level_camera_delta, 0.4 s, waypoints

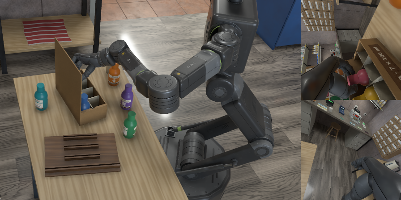R -68 735 1470, 0 100 0, -99 0 14, 96, tips 15 -12 123, 21 106 124, 4 106 125, -13 107 122, -28 104 102. L -151 1009 1153, -56 66 -51, 66 -1 -75, 25, tips 15 -26 125, 24 -67 125, 6 -66 126, -10 -43 56, -22 -42 51. Base. Camera 1117, 10 68 73, 99 -14 0

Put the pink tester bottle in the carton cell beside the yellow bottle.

R500500500 L500490500500500500516t500508500i499491500m500491500r500501504l500502503 B500500500
